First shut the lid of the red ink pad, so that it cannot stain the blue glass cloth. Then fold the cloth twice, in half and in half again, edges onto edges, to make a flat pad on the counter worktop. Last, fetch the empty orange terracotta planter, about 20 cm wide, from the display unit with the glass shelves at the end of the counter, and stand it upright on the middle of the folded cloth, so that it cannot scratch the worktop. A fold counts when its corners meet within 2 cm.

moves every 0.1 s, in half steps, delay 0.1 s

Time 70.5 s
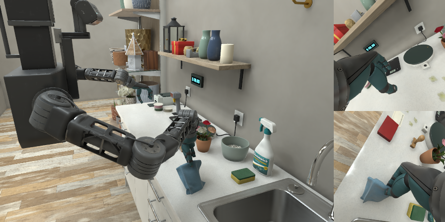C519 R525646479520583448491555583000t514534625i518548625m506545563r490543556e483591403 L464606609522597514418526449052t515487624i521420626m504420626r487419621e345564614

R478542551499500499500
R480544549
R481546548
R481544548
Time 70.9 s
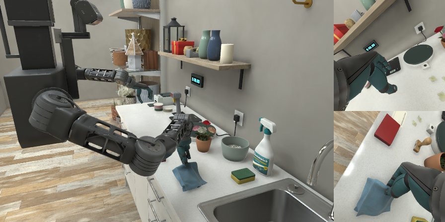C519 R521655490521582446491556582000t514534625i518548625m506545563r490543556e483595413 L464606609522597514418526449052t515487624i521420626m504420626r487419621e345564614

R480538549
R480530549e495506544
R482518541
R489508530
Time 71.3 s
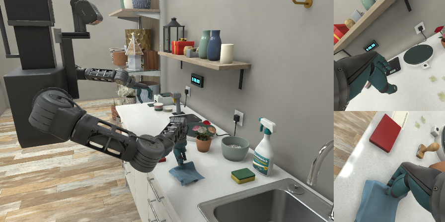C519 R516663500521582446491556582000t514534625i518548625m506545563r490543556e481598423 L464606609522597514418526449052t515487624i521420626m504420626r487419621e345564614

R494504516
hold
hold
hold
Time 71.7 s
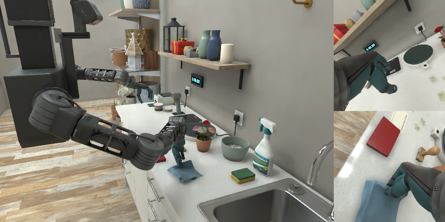C519 R515663503521582446491556582000t514534625i518548625m506545563r490543556e481599426 L464606609522597513418526449052t515487624i521420626m504420626r487419621e345564614

R501498499t502518494i502486494m500500501r500500501 L492488512499496501500
R501496499t501504498i499503500m500499505r500499504 L483476522499490501500
R500494500500498500500t501488499i498521502m500501507r500499505 L475464534499486501500
R499494504t501482500i498527502m500499509r500497507 L469456540497484503500
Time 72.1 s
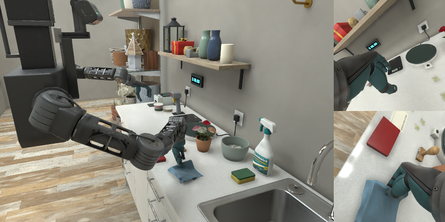C519 R515663503521582447491556582000t514533625i517549625m506544566r490542558e481599426 L462603612521597514420525445052t515487624i521420626m504420626r487419621e343562614

R496494510t501482500i499523499m500499507r500498507 L467452546496482502500
R494498516t500490500i499526498r500499505 L466452547496482502500
R490498520501500501500t500497500i499523498 L466454547497482503500
R488494522503500503500i499522499 L467454546497482503500
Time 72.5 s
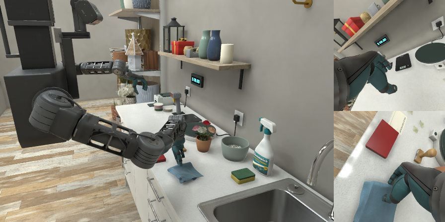C519 R515661505522582447490556582026t515516625i516570623m506544574r490540566e481598427 L455593622517598514428522435052t515487624i521420626m504420626r487419621e338558612

R488486522509500505500i499519500 L465454544497480503500
R488476519516500506500i499514500 L465452544497480503500
R493460510526500510500i499507501 L468454544497482503500
R500446500532500513500i500492502 L468454544497482500500
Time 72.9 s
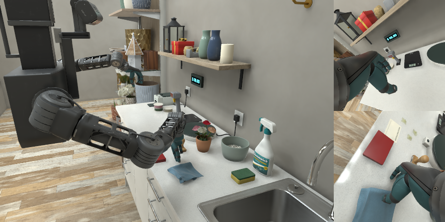C519 R512657510519587454488548587036t515516625i515591623m506544574r490540566e481598428 L448583631514598514437519425052t515487624i521420626m504420626r487419621e335556611

R512446478529500513500i500488502 L467454546497482500500
R516454458526500513500i501489501 L465454544497482503500
R523456442529500513500i500494500 L468454544497482503500
R526458429529502513500 L468454544497482503500
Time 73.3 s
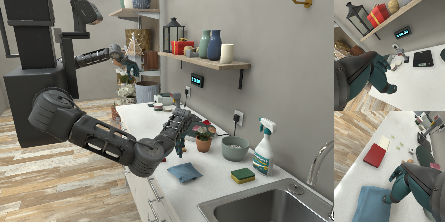C519 R515646505510596475485527595031t515516625i515580625m506544574r490540566e481598415 L441573641511599513448517417052t515487624i521420626m504420626r487419621e334555610

R527468419522510509500 L465454544497482503500
R527478414514518505500e481490410 L467454546497480503500
R528486409509522502500e479486413 L467454546497480503500
R529492405507524501500e473484414 L468454544497482503500
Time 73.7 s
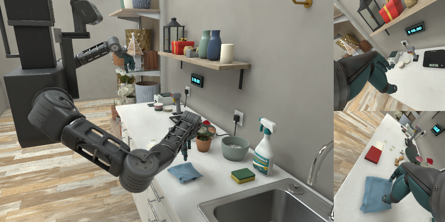C519 R520640488504599489493511599030t515516625i515578625m506544574r490540566e478598396 L434563651507599512459514410052t515487624i521420626m504420626r487419621e336556611

R528496404507524501500 L468454544497482503500
R528498404507524501500 L467454546497482503500
R528498404507526501500 L467454546499482501500
R526496405506524503500 L465454544499482501500
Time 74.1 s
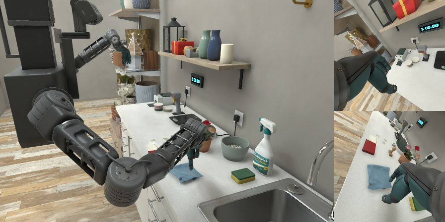C519 R526639468502600494511506599030t515516625i515578625m506544574r490540566e471594378 L426553660504599510471511405052t515487624i521420626m504420626r487419621e342558613

R525496410506524503500 L467456543497482503500e541502508
R524496417507522501500 L472460540497484503500e543494506
R518498433506518500500 L479468532499486501500
R515500451504512501500 L483476522499490501500
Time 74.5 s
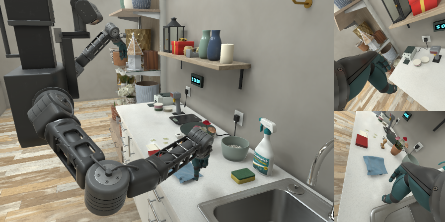C519 R531638449501600499528501596030t515516625i515578625m506544574r490540566e463589365 L420544669502600508483509402052t515487624i521420626m504420626r487419621e351558615

R509500475501506501500 L491488513
L496496504501498501500
L500500500
hold
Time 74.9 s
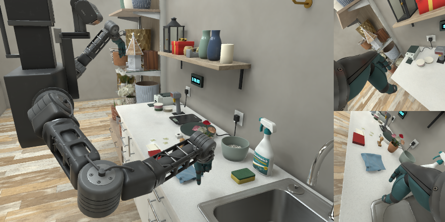C519 R532638444500600500532500595030t515516625i515578625m506544574r490540566e460586361 L418542671501600508487508401052t515487624i521420626m504420626r487419621e354558616

R500498500
hold
hold
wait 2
R503504506508498500500
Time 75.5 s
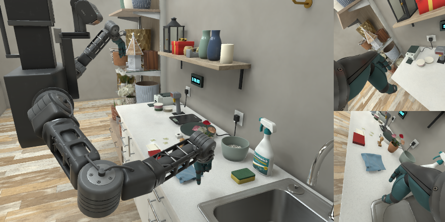C519 R532638444500600500532500595030t515516625i515578625m506544574r490540566e460586361 L418542671501600509487509401052t515487624i521420626m504420626r487419621e354558616

R506508511517496496500
R509512517525494496500
R512516519531492496500
R515518522534492493500
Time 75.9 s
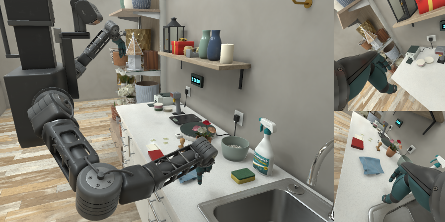C519 R534639447502599514528486595030t515516625i515578625m506544574r490540566e459588361 L418542671501600509487509401052t515487624i521420626m504420626r487419621e354558616

R515518522534494493500
R514518521534494493500
R514518521532492494500
R515518522532492494500
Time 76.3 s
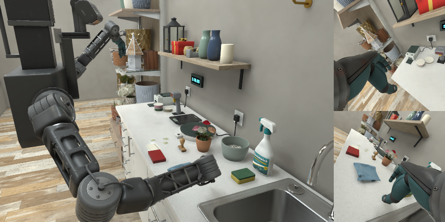C519 R537643453506592538522462590030t515516625i515578625m506544574r490540566e458596364 L418542671501600509487509401052t515487624i521420626m504420626r487419621e354558616

R515518522535492494500
R514520521535492494500e498552544
R515520522532492494500
R518518522531494493500
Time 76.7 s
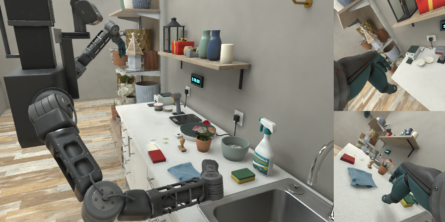C519 R540647458507580560515440578030t515516625i515578625m506544574r490540566e457608372 L418542671501600509487509401052t515487624i521420626m504420626r487419621e354558616

R517518523532494494500
R514520523532492494500
R514518521529492494500
R512514516524494495500
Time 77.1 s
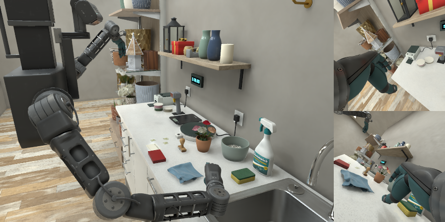C519 R544650464507563577508422562030t515516625i515578625m506544574r490540566e459617386 L418542671501600509487509401052t515487624i521420626m504420626r487419621e354558616

R508510512517498496500
hold
R501502501503500500500
hold
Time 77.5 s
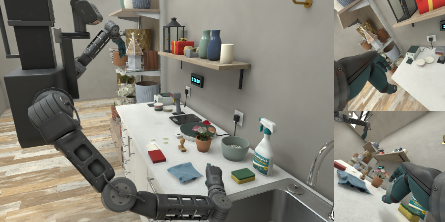C519 R545651466507554584505416554030t515516625i515578625m506544574r490540566e462619395 L418542671501600509487509401052t515487624i521420626m504420626r487419621e354558616

hold
R491496510490494499500t500504499i500495500
R481492521482490500500
R476488530476486497500t500504500
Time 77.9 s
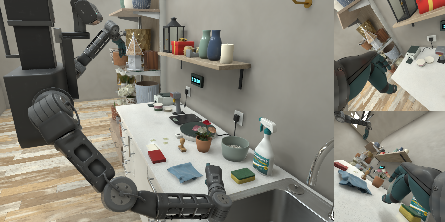C519 R544651467505558582503418557027t515518624i515575625m506544574r490540566e462618395 L418542671501600509487509401052t515487624i521420626m504420626r487419621e354558616

R471486535470484497500t500504500i500496500
R468484541467484497500i500496500e513472477
R467486540467484497500t500504500i500496500e519470482
R468488538469482496500e521472492
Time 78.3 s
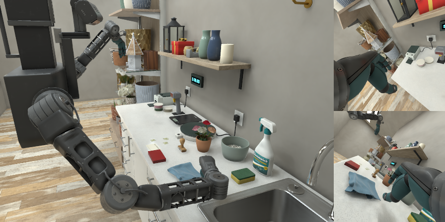C519 R537648475497574567494433574020t515522624i515571625m507543574r490540566e463615390 L418542671501600509487509401052t515487624i521420626m504420626r487419621e354558616

R467488540469482496500t500508499i501493499m500500498r500501498e524474500
R468490541469482499500t500502500i500498500m499500500r500501500e527472509
R468494541469482499500t500508498i501492498m500500499r500500498
R470500543469482493500t500497501i500503501m500500501r500500501
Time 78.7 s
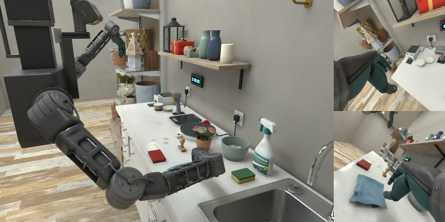C519 R530647483491588547483452586012t515527624i515566625m506543573r490541565e468609390 L418542671501600509487509401052t515487624i521420626m504420626r487419621e354558616

R468504544470482489500m500500501
R468508544471482490500i499505501
R470510545473482489500t500498500
R473514545471482487500
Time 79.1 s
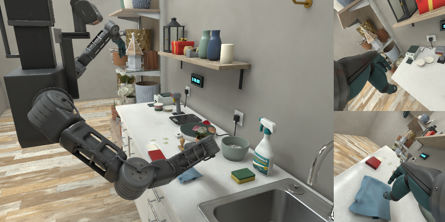C519 R524649491492596526468473591016t515525625i515569625m506543574r490541566e474605396 L418542671501600509487509401052t515487624i521420626m504420626r487419621e354558616

R470518545471482487500
R471518544473482489500
R472516540474484490500
R479514532478486491500
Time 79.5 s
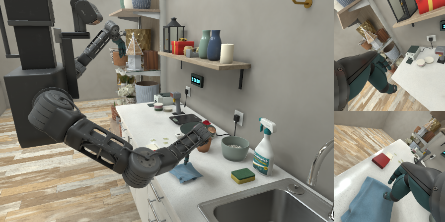C519 R518653500499600504454496589016t515525624i515569625m506543574r490541566e478602406 L418542671501600509487509401052t515487624i521420626m504420626r487419621e354558616

R486510522485490492500
R492504512493496496500
hold
hold
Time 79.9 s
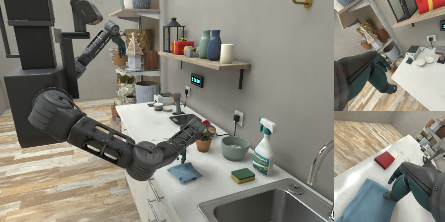C519 R515654504503600495449506586016t515525624i515569625m506543574r490541566e480600413 L418542671501600509487509401052t515487624i521420626m504420626r487419621e354558616

hold
R499516501
R497532503501498501500e497506506
R497536503
R500530503
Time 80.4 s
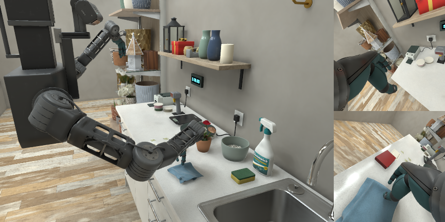C519 R515658504502600495449505586016t515525624i515569625m506543574r490541566e480601414 L418542671501600509487509401052t515487624i521420626m504420626r487419621e354558616

R500526500
R500520500
R500514500
R500508500
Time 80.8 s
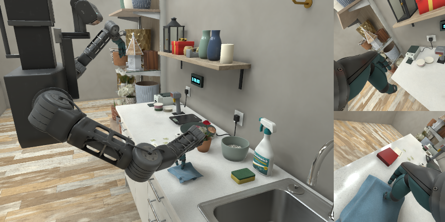C519 R515663504502600496449505586016t515525624i515569625m506543574r490541566e479603415 L418542671501600509487509401052t515487624i521420626m504420626r487419621e354558616

R499508499t499500500
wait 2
Rt499504500i500496500
hold
Rt499504500i500496500
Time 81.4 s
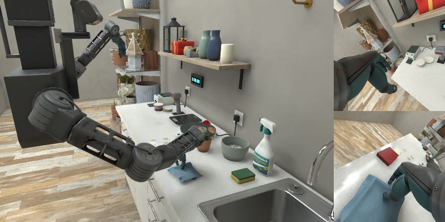C519 R515663504503600495449505586015t516525624i515567625m506543574r490541566e479603415 L418542671501600509487509401052t515487624i521420626m504420626r487419621e354558616

Rt499505500i500495500
hold
R497506500t499505500i500495500
Rt500505500i501495500
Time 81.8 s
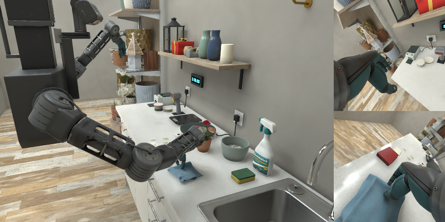C519 R515663504503600495449505586010t515528625i515562625m506543574r490541566e479603415 L418542671501600509487509401052t515487624i521420626m504420626r487419621e354558616

Rt500505500i500495500
Rt500506500i500495500
Rt500507499i500495500
Rt501505499i501494500
